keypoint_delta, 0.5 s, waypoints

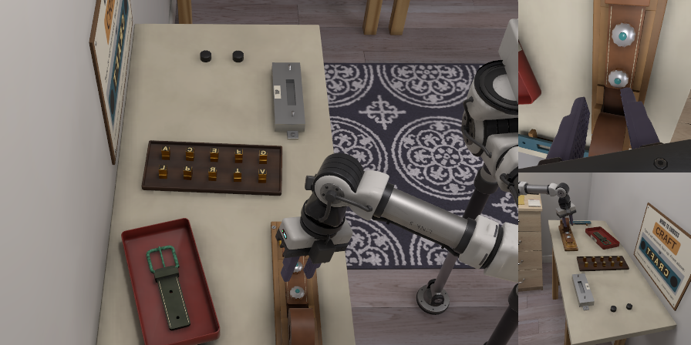R 99 1110 683, -21 97 -13, 92 24 30, 33. Camera 1990, 2 78 63, 100 -3 0

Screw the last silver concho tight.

R517471528495469414420494532
